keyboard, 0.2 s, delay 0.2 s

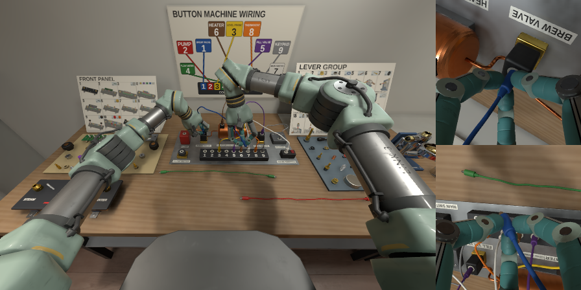R 98 385 435, 25 95 -15, -81 30 50, 9, tips 0 -14 144, 10 7 144, -9 7 145. L -76 473 618, 37 86 36, -60 51 -61, 8, tips 0 12 143, 9 -8 144, -9 -9 144. Base. Head 0 42. Camera 548, 0 68 73, 100 0 0

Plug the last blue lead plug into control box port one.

R> x9 L> r1 z4 thumb 0 2 0 index 1 -1 0 middle -1 -1 0
